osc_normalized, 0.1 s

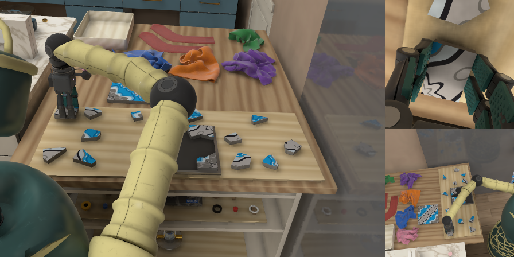R 521 484 863, -1 0 -100, -74 -67 0, 51. Base. Camera -63 -492 1615, 64 47 -60, 63 -77 6

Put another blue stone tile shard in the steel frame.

[0.007, -0.043, 0.052, -0.001, 0.000, 0.042, 0.26, 0.000, 0.000, 0.000]
